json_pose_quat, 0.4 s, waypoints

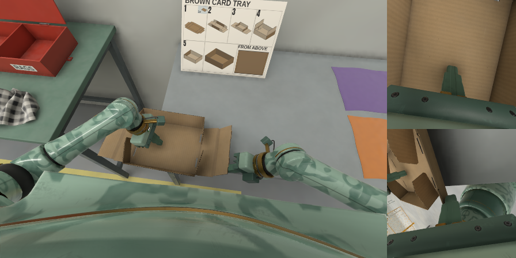R 259 -90 839, 4 60 -80, -8 -79 -60, 0. L 344 172 797, -1 -35 -94, -100 9 -2, 0. Base. Head 7 63. Camera 111 7 1401, 45 5 -89, 12 -99 0
{"right": {"position": [0.259, -0.090, 0.839], "rotation": [0.317, -0.947, 0.044, -0.004], "gripper": 0.000}, "left": {"position": [0.344, 0.172, 0.797], "rotation": [0.122, 0.663, -0.728, 0.126], "gripper": 0.000}, "base": [0.000, 0.000, 0.000], "head": [0.120, 1.099]}

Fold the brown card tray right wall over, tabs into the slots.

{"right": {"position": [0.292, -0.058, 0.842], "rotation": [0.321, -0.946, 0.044, -0.005]}, "left": {"position": [0.341, 0.170, 0.788], "rotation": [0.125, 0.665, -0.725, 0.124]}, "head": [0.114, 1.099]}
